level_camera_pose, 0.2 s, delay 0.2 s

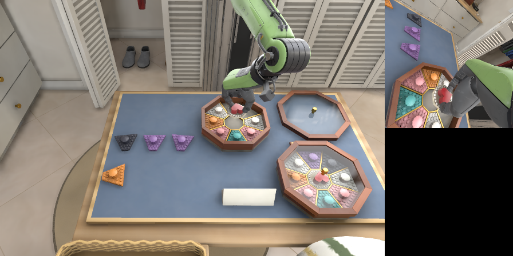R 128 507 523, 17 98 11, -83 8 55, 14, tips 16 26 124, 16 65 125, 7 45 62, -10 43 56. Base. Camera 604, 1 75 66, 100 -1 0
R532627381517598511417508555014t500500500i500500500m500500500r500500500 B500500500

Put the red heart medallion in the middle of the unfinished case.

R532637381515598510424505565000t501511498i501489497
